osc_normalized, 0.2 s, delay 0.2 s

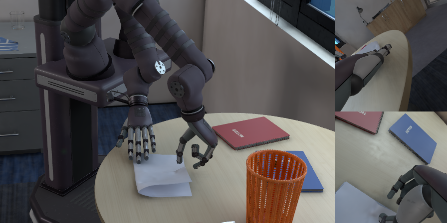R 605 -372 785, -29 -21 -93, 74 57 -36, 18, tips 15 18 140, 15 67 140, 6 35 80, -9 32 70, -22 32 63. L 381 -320 708, 14 -19 -97, -58 78 -23, 30, tips 61 -118 83, 27 -159 110, 4 -167 120, -19 -161 111, -41 -136 96. Camera 1252 -1554 1589, -47 77 -43, 84 54 4

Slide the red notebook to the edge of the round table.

[0.002, 0.000, 0.111, 0.131, -0.175, 0.003, 0.53, 0.005, -0.017, 0.000, 0.000, 0.015, 0.000, 0.000, 0.000, 0.000, 0.000, 0.000, 0.000, 0.000, 0.000, 0.000, -0.091, 0.168, 0.107, 0.000, 0.000, 0.000, 0.45, 0.000, 0.000, 0.000, 0.000, 0.000, 0.000, 0.003, -0.018, -0.019, 0.000, 0.000, 0.000, 0.000, 0.000, 0.000]
